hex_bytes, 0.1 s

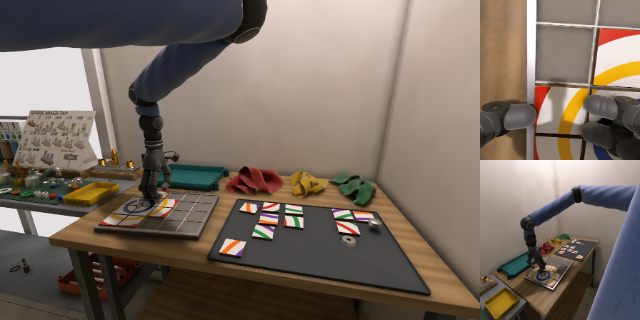R -301 362 760, 0 100 0, -14 0 -99, 46, tips 0 -35 159, 15 34 160, -15 34 160. Base. Camera 390, 0 29 96, 100 1 0

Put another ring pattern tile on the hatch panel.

7F48007EE800800800ADB800800800800800800800800800800800800
